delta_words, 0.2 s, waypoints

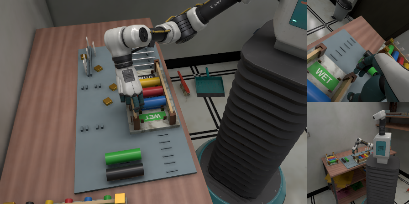R -71 663 621, -3 100 7, 35 8 -93, 43, tips 15 18 125, 24 75 126, 7 76 126, -10 40 66, -22 39 59. Base. Camera 1621, -1 73 68, 100 1 0

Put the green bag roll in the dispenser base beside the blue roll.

R left 6 down 3 away 2 tipaway 0 close 1t500500500i500500500m500500500l500500500 B500501500
